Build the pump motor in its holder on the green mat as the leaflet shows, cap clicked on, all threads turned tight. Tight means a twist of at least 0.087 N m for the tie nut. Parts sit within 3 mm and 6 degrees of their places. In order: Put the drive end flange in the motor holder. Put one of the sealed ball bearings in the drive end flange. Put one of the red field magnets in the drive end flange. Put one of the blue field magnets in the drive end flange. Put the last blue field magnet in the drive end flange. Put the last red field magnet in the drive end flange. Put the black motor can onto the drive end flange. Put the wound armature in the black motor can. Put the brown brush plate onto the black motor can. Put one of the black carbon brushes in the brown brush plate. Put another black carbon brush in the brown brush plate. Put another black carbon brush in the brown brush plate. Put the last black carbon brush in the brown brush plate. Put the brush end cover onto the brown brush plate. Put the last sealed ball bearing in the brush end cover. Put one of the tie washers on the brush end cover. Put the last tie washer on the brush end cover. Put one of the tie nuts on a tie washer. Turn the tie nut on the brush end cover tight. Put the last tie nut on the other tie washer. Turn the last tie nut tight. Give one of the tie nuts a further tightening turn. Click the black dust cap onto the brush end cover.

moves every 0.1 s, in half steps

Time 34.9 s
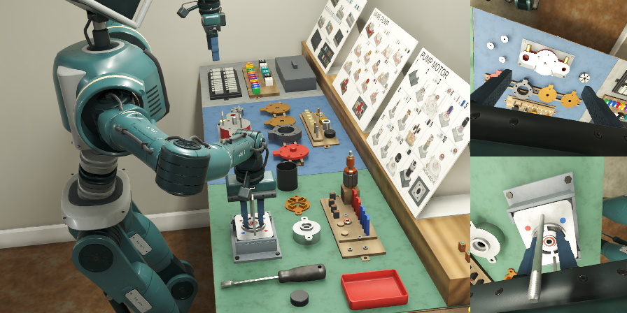C527 R493696558499600508400499493029e466618487 L472635707501600501485499599110e402584736

hold
hold
R500496500
R500486500
R501470502
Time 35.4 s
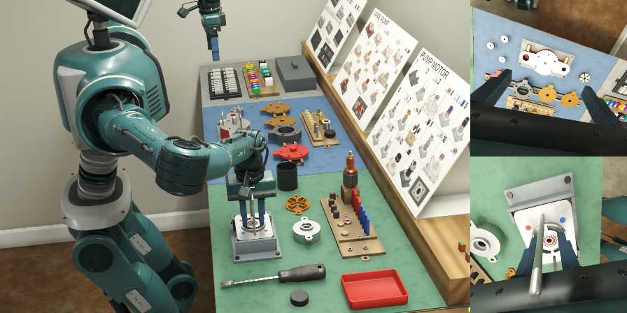C527 R493695558499600507400499493028e465618487 L472635707501600501485499599110e402584736

R503452501
R511450502498498501490
R526464508
R550482514497496499500e533480522
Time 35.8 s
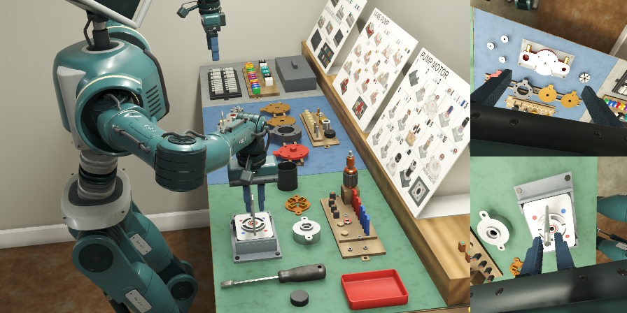C527 R496686559498600507400499493018e466615488 L472635707501600501485499599110e402584736

R573494520497496499500e552480538
R592502524497496499500e559484547
R601506527498496501500
R608504527497494499500
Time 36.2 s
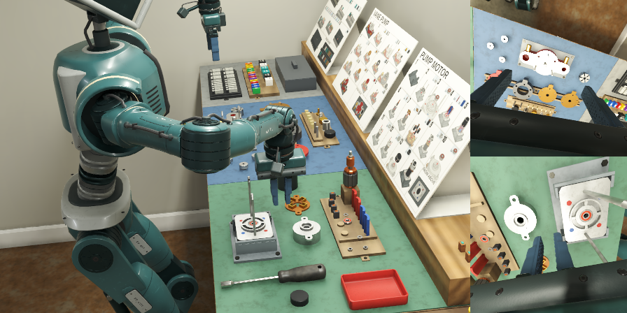C527 R513686563498600505401499490018e478612497 L472635707501600501485499599110e402584735

R608502529497494499500
R608504527497494499500
R608506527497494499500e555502576
R608506527497494497500
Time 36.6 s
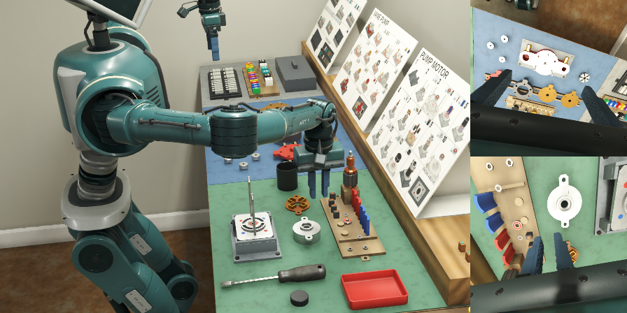C527 R536687569498600503401498485018e490613512 L472635707501600501485499599110e402584735

R603504526497494497500
R589508523497496499500
R573512518497496499500
R548518510
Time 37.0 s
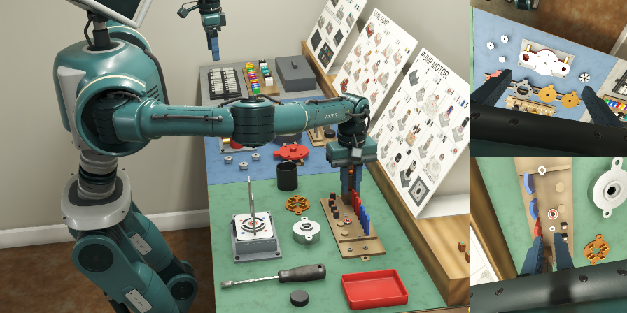C527 R555689574498600501402498482018e498616528 L472635707501600501485499599110e402584736

R527520505
R511518502499500498500
hold
hold
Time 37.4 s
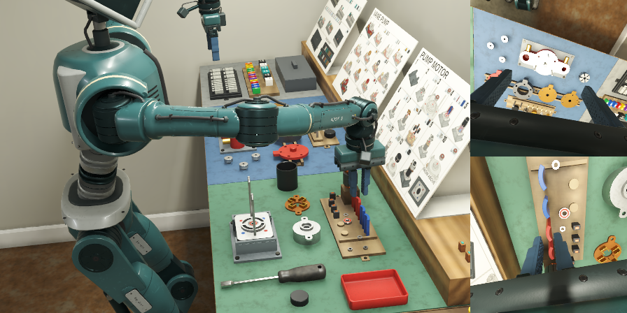C527 R559692575499600500402499481018e500619532 L472635707501600501485499599110e402584736

hold
hold
R499506498500498500500
R499512498
R499522498500498500500
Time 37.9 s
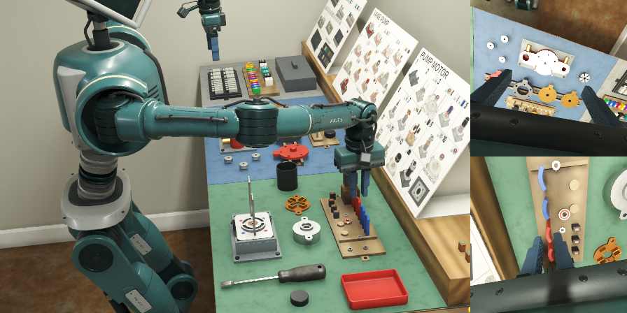C527 R558693575499600500402499480018e500620532 L472635707501600501485499599110e402584736

R500530500
R501528502e499508504
R501520502e500500506
R500508500e501502502
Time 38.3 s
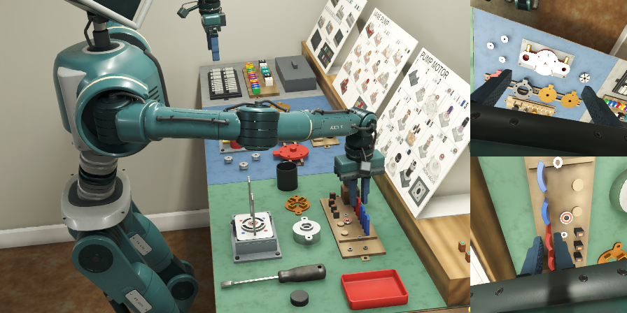C527 R559698575499600500402499480018e500621533 L472635707501600501485500599110e402584735

Re500500500
hold
R502498499500500500495
hold
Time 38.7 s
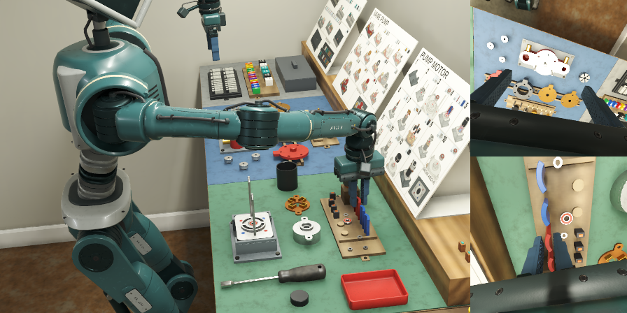C527 R558699575499600500402499480013e500621533 L472635707501600501485499599110e402584736

R500500500500500500496
hold
R500500500500500500497
hold
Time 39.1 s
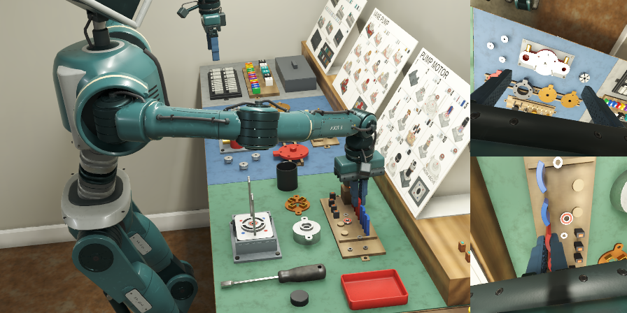C527 R558699575499600500402499480007e500621533 L472635707501600501485499599110e402584736

R500498500
R500490500
R498478501
R493464498500502500500
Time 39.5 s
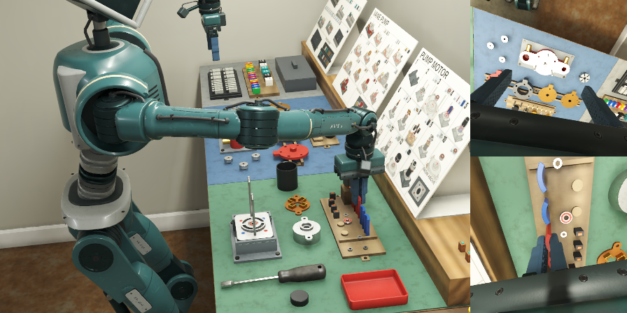C527 R558697575499600500402499480007e500620533 L472635707501600501485499599110e402584736

R485454495500506500500
R464456490500514500500
R440468481500522500500
R418478472500530500500
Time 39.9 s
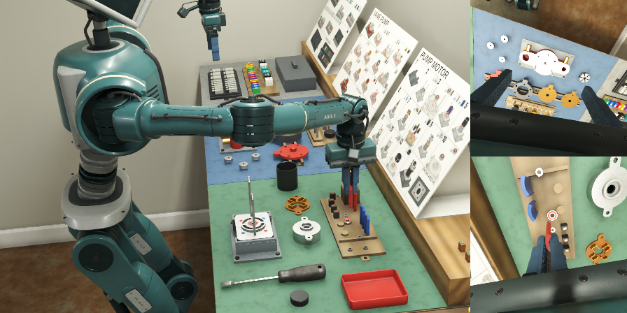C527 R551688573499600500401499489007e497615524 L472635707501600501485500599110e402584736

R404482469500536500500e455472418
R395486468500540500500e450474420
R390488467501542502500e447482425
R392488467501540502500
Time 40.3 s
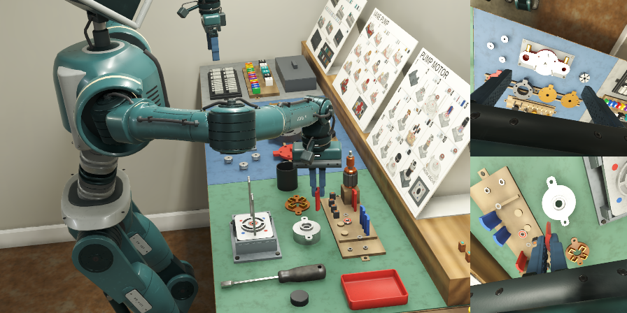C527 R530685566500600500401500517007e486610507 L472635707501600501485500599110e402584735

R392488467501540502500
R394488466499540503500
R399490468499538503500
R414498474501532502500
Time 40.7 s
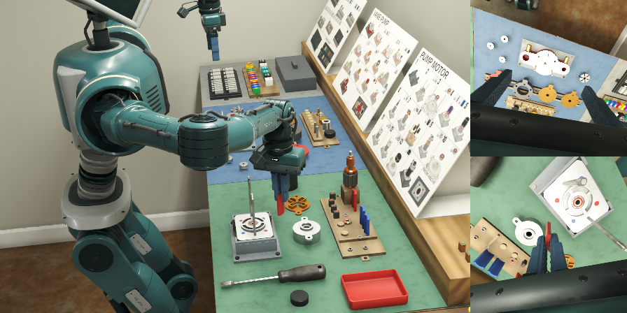C527 R508682559500600500410500543007e474611494 L472635707501600501485500599110e402584736

R433506480501526502500
R457514486499518503500e477504483
R476518492
R490512497500504500500
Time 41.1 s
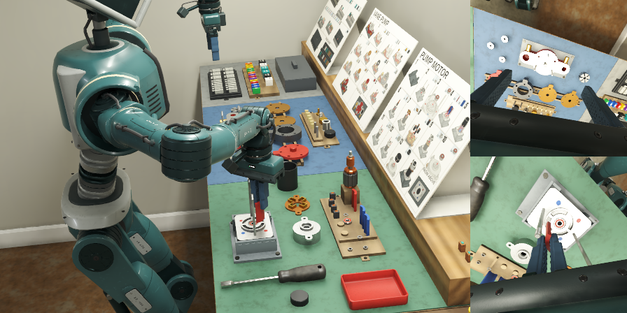C527 R498684556500600500417500555007e468612489 L472635707501600501485499599110e402583736

hold
hold
hold
R500502500
R500506500
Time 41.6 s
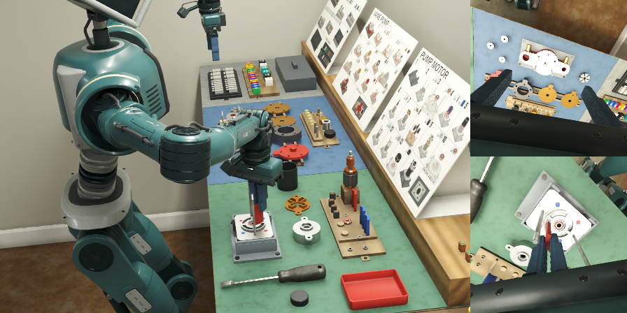C527 R498685556500600500417500556007e467613489 L472635707501600501485499599110e402584736

R500512500
R500514500
R499512498
R500510500
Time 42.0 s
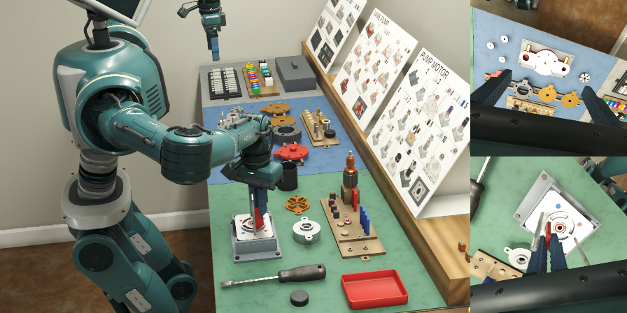C527 R497688556500600500417500556007e468613489 L472635707501600501485499599110e402584736

hold
hold
hold
R500502500
R500504500
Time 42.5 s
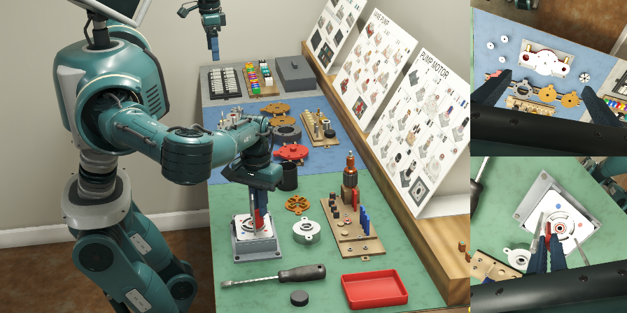C527 R498688556500600500417500556007e468614489 L472635707501600501485499599110e402584736

R500504500
R500504500501500502508
hold
hold
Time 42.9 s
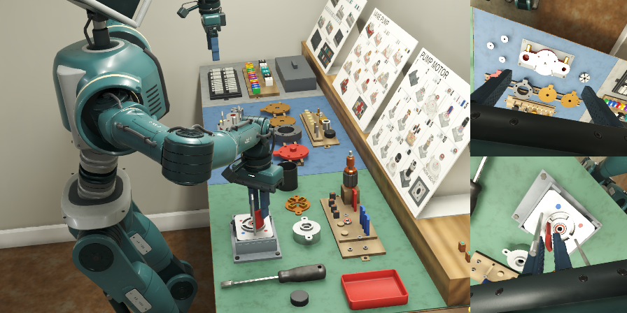C527 R498689556499600501417499556015e468614489 L472635707501600501485499599110e402584736

hold
hold
R500492500
R502480499
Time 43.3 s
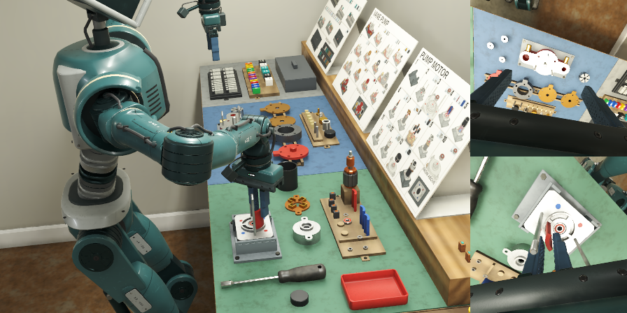C527 R498688556499600501417499556015e468614489 L472635707501600501485499599110e402584736

R502464499499498498500
R506456500
R519462500500494500500
R537476497501490502503
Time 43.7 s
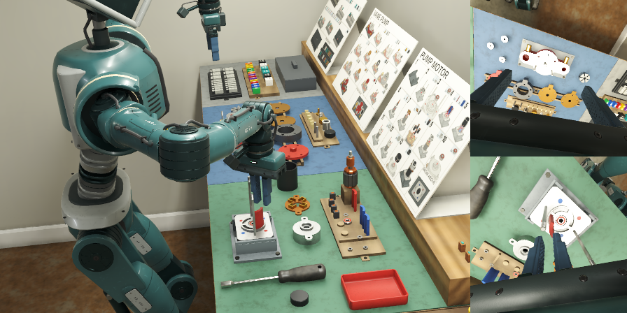C527 R500680556499600501415499553016e467612489 L472635707501600501485499599110e402584736

R561492497498486501500e527486522
R580504497498482501500e536488528
R595510498500478500500e542494534
R601514497502474499500e543498536
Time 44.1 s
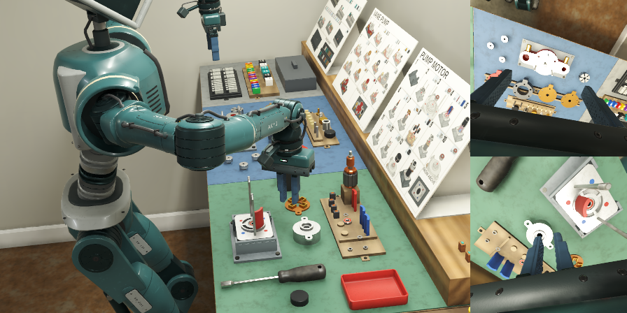C527 R518681555499600500409499541018e474610494 L472635707501600501485499599110e402584735

R603516497499474498500
R603518497499474498500
R603516497499474498500
R603516497499476498500
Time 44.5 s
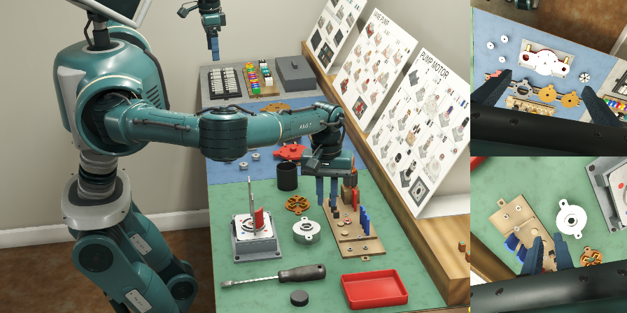C527 R539685554499600500403499523018e484611504 L472635707501600501485499599110e402584736

R600516495500476500500e548512563
R594516496502476499500
R576520498501482497500
R555524499499486498500
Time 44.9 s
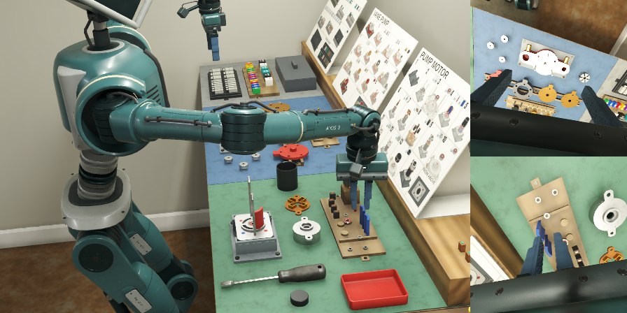C527 R557689554499600501400499508018e493615516 L472635707501600501485499599110e402584736

R533524498
R516520498499496498500
R506512498
hold
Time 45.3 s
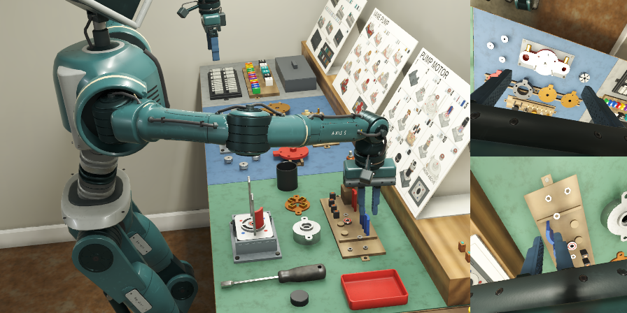C527 R560692553499600500400499505018e495618521 L472635707501600501485499599110e402584736

R500500500
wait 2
R500506500
R500512500
R500524500
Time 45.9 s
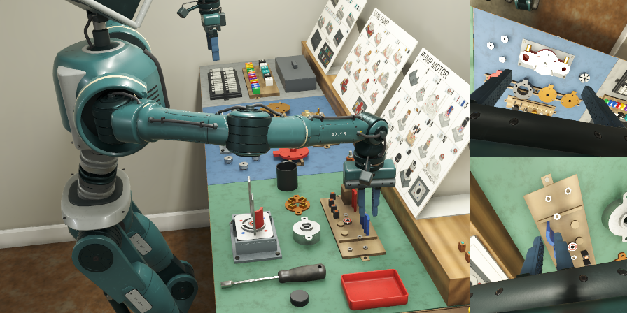C527 R560693553499600500400499505018e495619521 L472635707501600501485499599110e402584736

R500530500
R498528501
R500516500
R500508500
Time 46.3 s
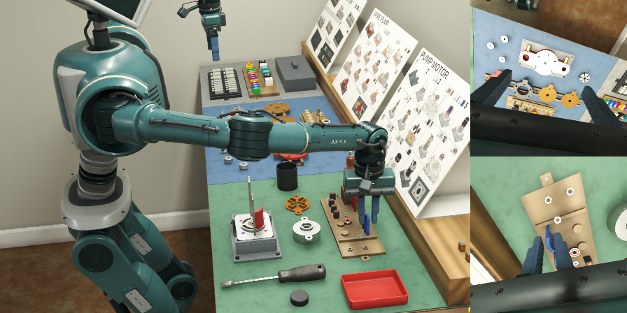C527 R560698553499600500400499505018e496621521 L472635707501600501485499599110e402584736

hold
hold
R500500500500500500495
hold
